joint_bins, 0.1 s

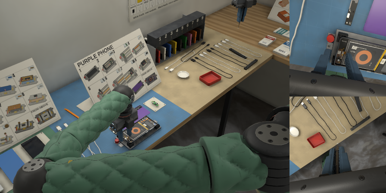R joints 124 71 -123 104 -80 87 48, 713 -527 305, 0 0 -100, -32 -95 0, 9. L joints 79 56 -98 118 76 -78 68, 652 250 47, 0 0 -100, 7 -100 0, 36. Torso joints 737. Base. Camera -92 758 994, 59 -49 -64, -64 -77 0

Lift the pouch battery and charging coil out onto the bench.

128 128 128 128 128 128 128 1 127 125 129 128 128 127 131 176 128 128 128 128
